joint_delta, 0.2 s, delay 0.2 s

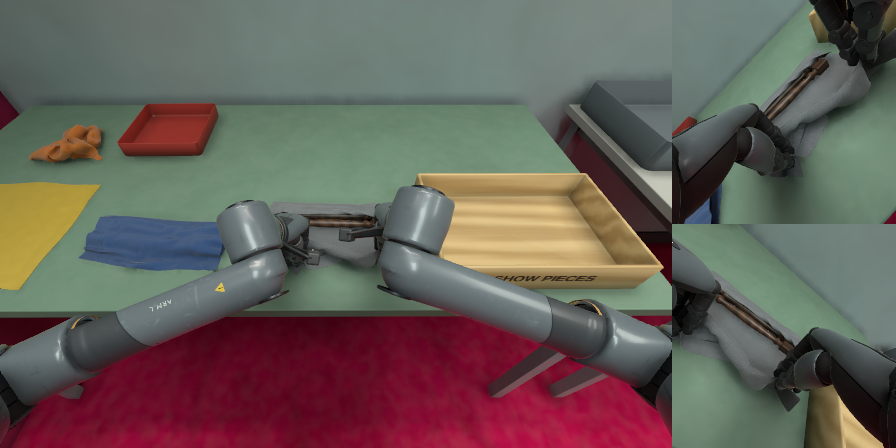R joints 31 46 -52 131 19 -93 73, 491 -88 57, -1 1 -100, 100 -4 -1, 0, tips 15 40 125, 24 53 126, 6 52 125, -13 48 121. L joints 26 46 -51 127 20 -78 57, 498 77 17, -1 -1 -100, -97 23 1, 0, tips 16 -37 125, 24 -50 125, 6 -49 125, -13 -47 121. Torso joints 584. Base. Head 0 49. Camera 127 0 536, 66 0 -75, 0 -100 0

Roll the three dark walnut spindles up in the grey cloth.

R501499500498501501499501t503516495i499490497m500495498r499500500 L502496498489500505498500t502484495i499508497m500504498r500500500 B500500500 E500500
